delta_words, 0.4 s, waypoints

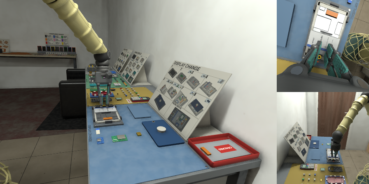R -159 298 802, 8 97 -24, -95 0 -30, 19. Base. Camera 354, 2 29 96, 100 -5 0

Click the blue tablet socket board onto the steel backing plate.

R right 20 up 4 near 150 tipaway 0 B500500500
